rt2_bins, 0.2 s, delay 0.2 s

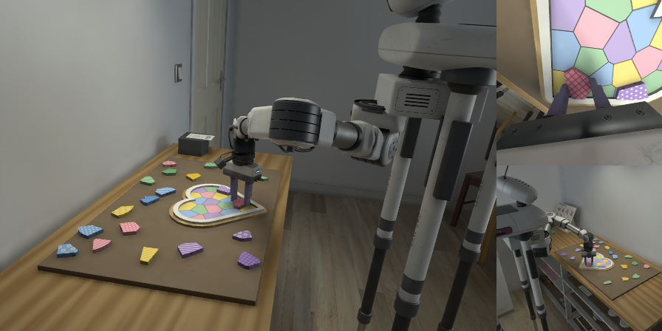R 590 -38 861, -1 0 -100, 89 -46 -1, 39. Base. Camera 440 975 1332, 12 -94 -33, -99 -16 7

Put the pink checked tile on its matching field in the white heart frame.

0 128 128 128 128 128 128 129 128 128 128
